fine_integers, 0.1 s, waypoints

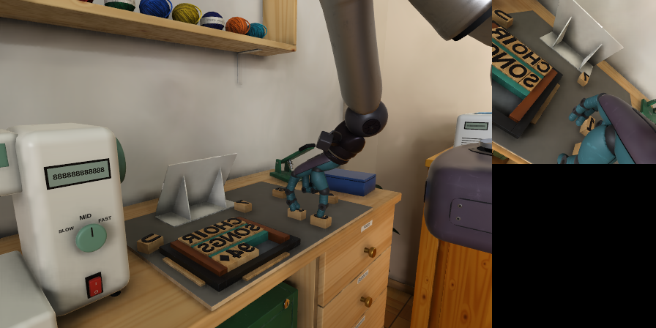R 417 -36 825, 0 0 -100, 100 0 0, 51, tips 15 13 124, 23 80 126, 6 80 125, -10 40 66, -21 39 60. Base. Camera 63 521 1062, 69 -70 -20, -72 -70 -1
41702,-3601,82518,22242,22162,33,5146,1498,1348,12444,2348,7979,12555,642,8010,12533,-964,4046,6583,-2112,3876,5954,0,0,0

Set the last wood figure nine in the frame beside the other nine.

41342,-8174,81861,22329,22018,60,5123,1503,1336,12444,2346,7999,12556,638,8006,12529,-966,4052,6586,-2179,3973,5834,0,-29,-1
